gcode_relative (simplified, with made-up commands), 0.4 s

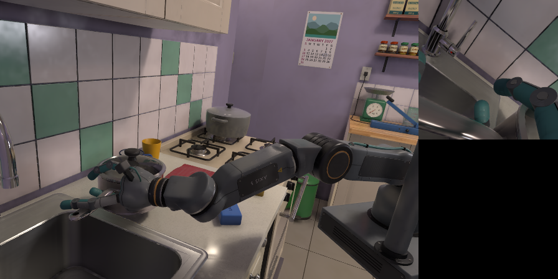R 141 898 145, 57 81 -12, 82 -56 11, 62, tips 0 -81 147, 14 8 147, -21 3 147. Camera -483 875 456, 89 -34 -30, -33 -94 10

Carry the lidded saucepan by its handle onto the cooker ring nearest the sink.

G91 G1 X0.5 Y-2.4 Z0.0 A-0.2 B-0.3 C0.0 S47.6
